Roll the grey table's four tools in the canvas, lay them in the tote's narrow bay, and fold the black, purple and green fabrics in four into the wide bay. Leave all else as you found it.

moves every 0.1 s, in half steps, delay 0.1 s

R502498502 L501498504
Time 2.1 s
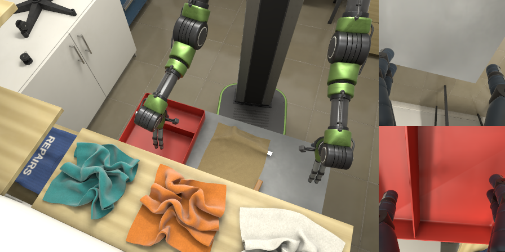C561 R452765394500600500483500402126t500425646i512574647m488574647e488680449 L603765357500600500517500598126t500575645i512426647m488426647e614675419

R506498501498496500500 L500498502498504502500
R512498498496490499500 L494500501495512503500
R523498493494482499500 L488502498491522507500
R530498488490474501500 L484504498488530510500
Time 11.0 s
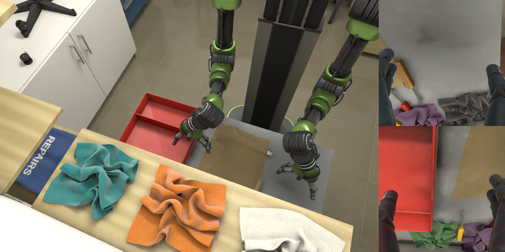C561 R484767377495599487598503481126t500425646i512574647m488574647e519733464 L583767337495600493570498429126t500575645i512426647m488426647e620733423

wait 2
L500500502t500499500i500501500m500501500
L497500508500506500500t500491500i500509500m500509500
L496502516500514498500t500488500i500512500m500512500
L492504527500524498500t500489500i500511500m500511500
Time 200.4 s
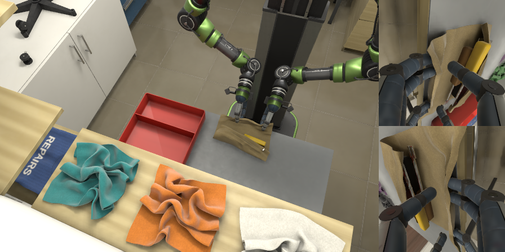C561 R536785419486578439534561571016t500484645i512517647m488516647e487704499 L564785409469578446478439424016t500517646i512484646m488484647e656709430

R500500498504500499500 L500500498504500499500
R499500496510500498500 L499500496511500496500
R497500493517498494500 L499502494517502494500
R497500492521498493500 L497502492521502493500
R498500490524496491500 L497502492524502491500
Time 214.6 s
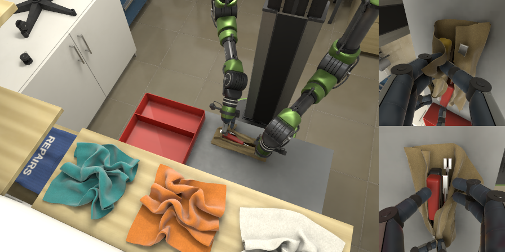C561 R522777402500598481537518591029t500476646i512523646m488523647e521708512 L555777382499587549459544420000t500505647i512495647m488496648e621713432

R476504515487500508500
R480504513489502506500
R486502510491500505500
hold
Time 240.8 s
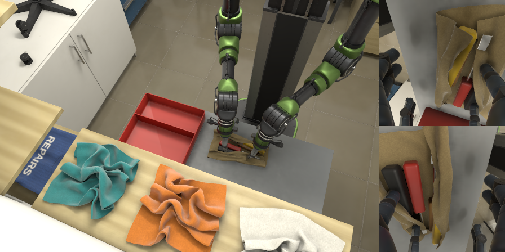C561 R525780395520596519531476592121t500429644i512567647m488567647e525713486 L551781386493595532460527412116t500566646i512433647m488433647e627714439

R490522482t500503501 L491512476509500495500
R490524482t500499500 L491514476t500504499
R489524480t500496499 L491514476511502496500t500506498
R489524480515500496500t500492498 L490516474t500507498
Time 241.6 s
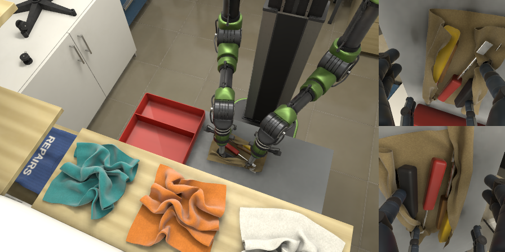C561 R522780387521596521531473591115t500434646i512567647m488567647e524714476 L548780377493594532460527412116t500566646i512433647m488433647e620713433

R493502481t500499500 L492504483t500504499
Rt500503501 Lt500503499
Rt500504501 Lt500502499
L504504503
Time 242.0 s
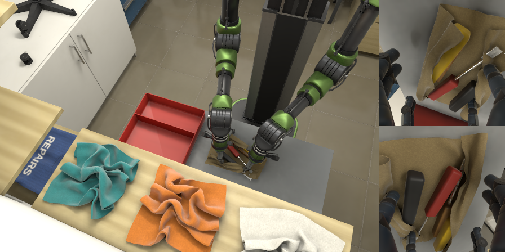C561 R520783384522594526531468590121t500429645i512567647m488567647e523713471 L546782374494594535460530413120t500570645i512433647m488433647e618713430

Lt500501500
Lt500499501
Lt500499501
Lt500499501
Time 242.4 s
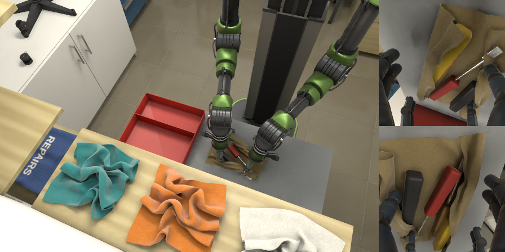C561 R520783384522594526531468590118t500432646i512567647m488567647e523713471 L546782374494593535460530414121t500571645i512433647m488433647e618713430

Lt500499500
Lt500498500
hold
hold
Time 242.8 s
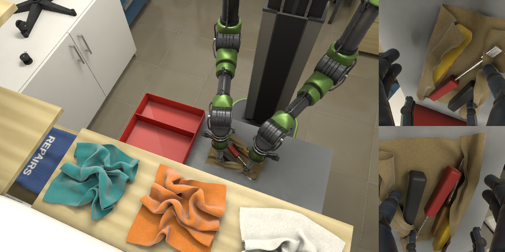C561 R520783384522594526531468590118t500432646i512567647m488567647e523713471 L547782374494593535460530414119t500569645i512433647m488433647e618713430

Lt500499501
hold
Lt500499501
hold
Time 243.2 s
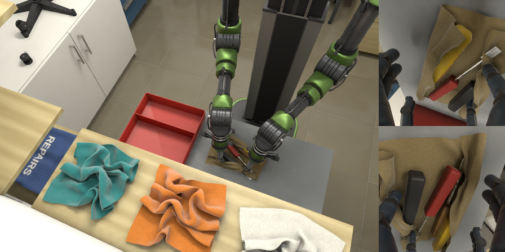C561 R520783384522594526531468590118t500432646i512567647m488567647e523713471 L546782374494593535460530413118t500569645i512433647m488433647e618713430

hold
Lt500498500
hold
hold
R502492500 L502496502
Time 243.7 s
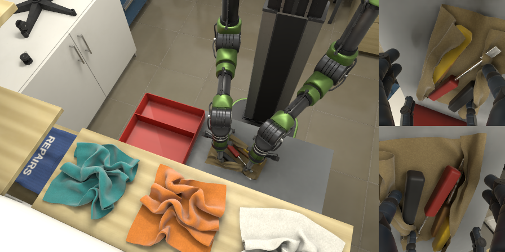C561 R520783384522594526531468590118t500432646i512567647m488567647e523713471 L546782374494594535460530413118t500569645i512433647m488433647e618713430

R502482500 L502488502t500498501
R502470500 L500476498
R502460502498500500500 L501466494
R505460507 L508464489502500498500
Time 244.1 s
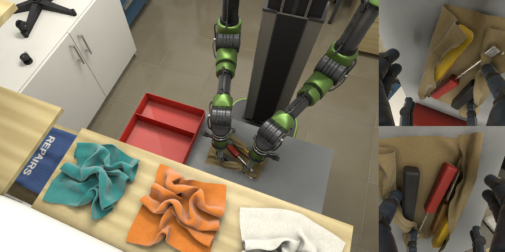C561 R520780384522594526531468590118t500432646i512567647m488567647e523713471 L547781374495593536460531414117t500567646i512433647m488433647e617713430

R510464514498500502500 L516470486501500496500t500501500
R517476525 L527482484501500494500
R521486533 L533490483501500492500
R525494538 L535496481501500492500
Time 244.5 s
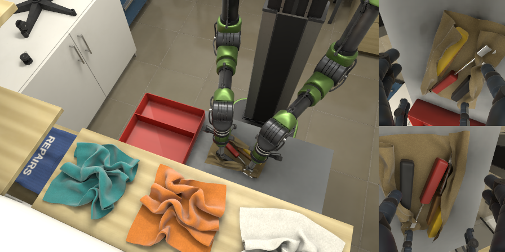C561 R522774386522595525531470590118t500432646i512567647m488567647e524714474 L549775371496593537461532414117t500567646i512433647m488433647e617713429

R527498538 L535498481499500492500
R525498538502500502500 L535502481499500490500
R525500538 L533508483
R521506533 L524520487501502494500
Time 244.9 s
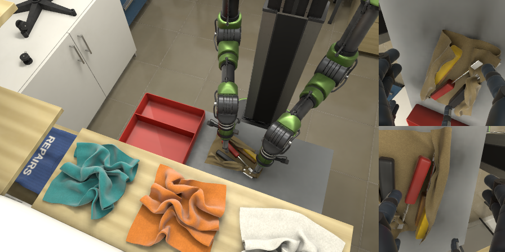C561 R526773392521595525531469590118t500432646i512567647m488567647e524714481 L555775367501593537462535414117t500568646i512433647m488433647e617712428

R518516529 L515530494503502496500
R511520520 L507530497
R506520511 L502524500
R503516505 L502516500
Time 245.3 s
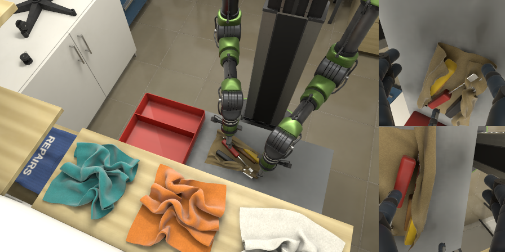C561 R529775397520595525531469590118t500432646i512567647m488567647e524713486 L558779366504592538463537415117t500568646i512433647m488433647e617712426

R502510500 L502508502500500500500
R500508500 L502506502
R500508502 L500506502
R500508502 L500506502
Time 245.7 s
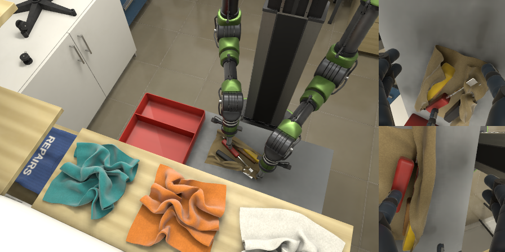C561 R530778398520595525531469590118t500432646i512567647m488567647e524713486 L559782365504592538463537415117t500568646i512433647m488433647e616712426

hold
hold
R501506504
L500500500
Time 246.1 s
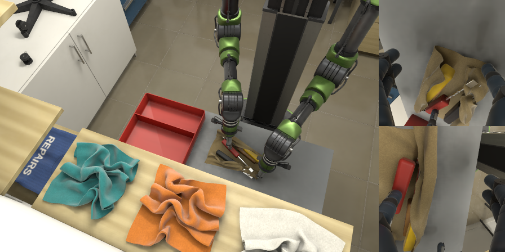C561 R530778397520595524532470590118t500432646i512567647m488567647e524713486 L558782366504592538463537415117t500568646i512433647m488433647e616712426

Lt500501499
hold
hold
R497504506
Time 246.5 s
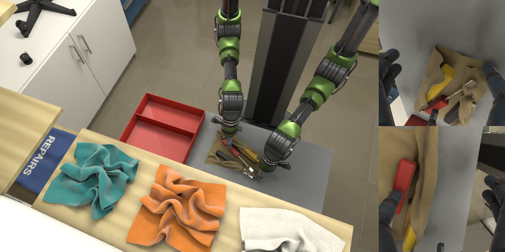C561 R530778398520595524532471590118t500432646i512567647m488567647e524713486 L558783366504592538463537415117t500568645i512433647m488433647e616712426

R495504507
R490504513
R486504514t500501500
R485504516
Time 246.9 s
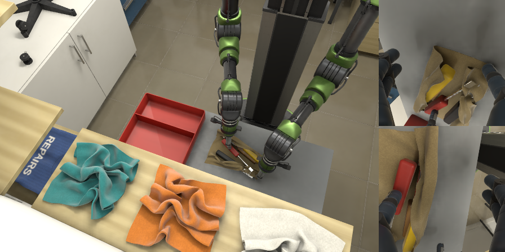C561 R529778398520595524531471590118t500431645i512567647m488567647e524713487 L558783365504592538463537415118t500568645i512433647m488433647e616712426

R488504512
hold
hold
hold
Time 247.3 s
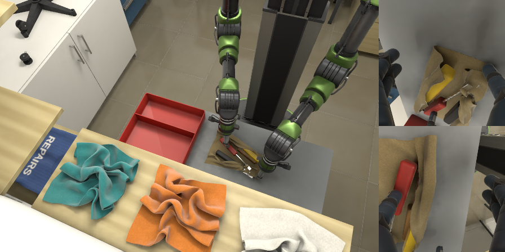C561 R527779400520595524531470590118t500432645i512567647m488567647e525713488 L558783365504592538463537415118t500568645i512433647m488433647e616712426

Lt500500501
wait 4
R499504508
R495504509
R490504513 Lt500500499
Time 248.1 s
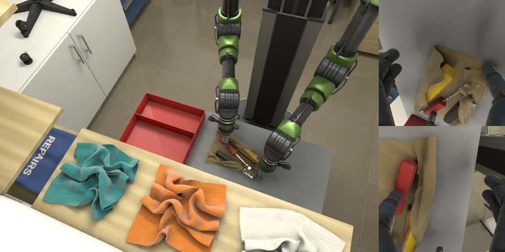C561 R526779400520595524532470590118t500432645i512567647m488567647e525713488 L558782365504592538463537415118t500568646i512433647m488433647e616712426

R488502514t500501501
R486502514
R486502514
R488504514
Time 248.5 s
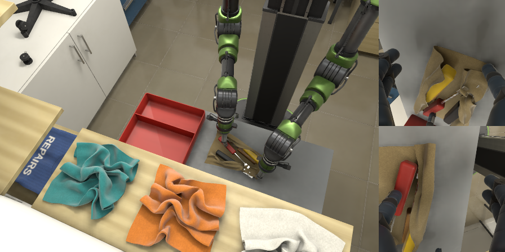C561 R524779401520595524531470590118t500432645i512567647m488567647e525713490 L558783365504592538463537415118t500568645i512433647m488433647e616712426

R492504513
hold
hold
hold
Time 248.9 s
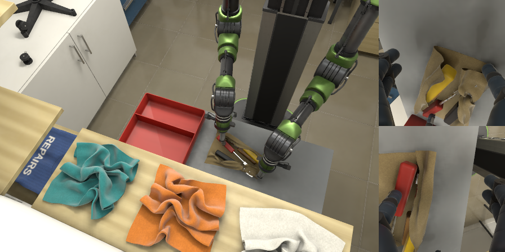C561 R523779403520595524531470590118t500431646i512567647m488567647e525713491 L558783365504592538463537415118t500568645i512433647m488433647e616712426

hold
R499498504502500500500t500502500
R499492504 Lt500500501
R500482502
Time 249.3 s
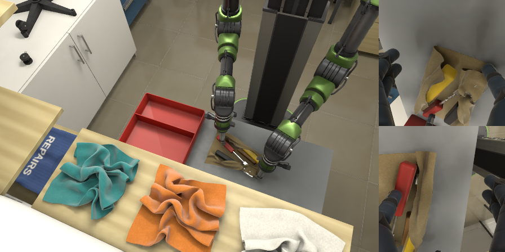C561 R523778403520595524531471590118t500432646i512567647m488567647e525713491 L558783365504592538463537415118t500568645i512433647m488433647e616712426

R500476500500500500500 L502500502
R500476498t500499500
R500482500498500502500t500504500i500497500m500496500
R499488496498502502500t500511500i500489500m500488500
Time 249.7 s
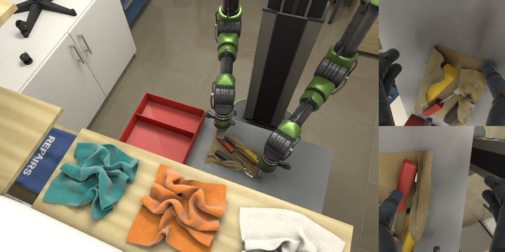C561 R522775403520595524531470590116t500433646i512567647m488567647e525713491 L558782365504592538463537415118t500568646i512433647m488433647e616712426

R497494492497502504500t500511500i500489500m500488500
R496496485497504504500t500511500i500489500m500488500
R496498483495506505500t500511500i500489500m500488500 Lt500500499
R497498481495506505500t500511500i500489500m500488500
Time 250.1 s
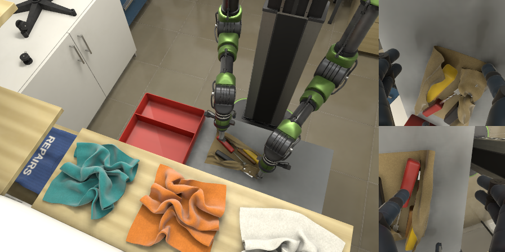C561 R522774401519596523533472590094t500444646i512556647m488555647e525713490 L558782365504592538463537415118t500568646i512433647m488433647e616712426

R495498481495506505500t500511500i500489500m500488500
R495498479495506505500t500511500i500489500m500488500
R495498479495506505500t500511500i500489500m500488500
R495498479495506505500t500512500i500488500m500488500
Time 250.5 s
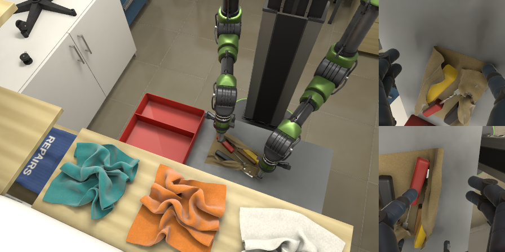C561 R521774397517597519537476590068t500457646i512543647m488541647e525713489 L558783365504592538463537415118t500568645i512433647m488433647e616712426

R495496479495506505500t500512500i500488500m500489500
R495498479495508505500t500505500i500489500m500495500
R495498479495508505500t500505500i500494500m500495500 Lt500499501
R495498481495506507500t500503499i500498499m500498500
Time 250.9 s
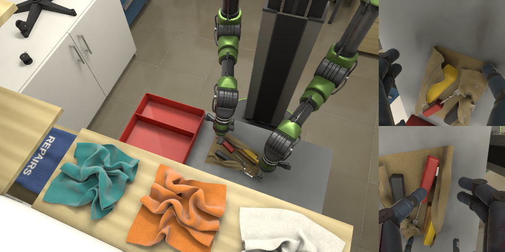C561 R520773393514598516542479589042t500470646i512530647m488529647e525713486 L558783365504592538463537415118t500568645i512433647m488433647e616712426

R495498481495506507500t500507498i500497499m500495499
R495498481495506505500t500501500i500499500m500499500
R495500479495506505500
R495500479495506505500
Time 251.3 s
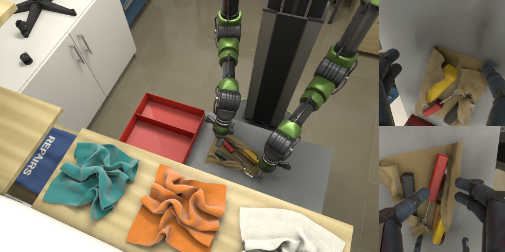C561 R518773390511599513546484587034t500475645i512526646m488525646e524714484 L558783365504592538463537415118t500568646i512433647m488433647e616712426

R497500479495506505500
R497500481493506505500
R497502481493506505500
R497504481495506505500
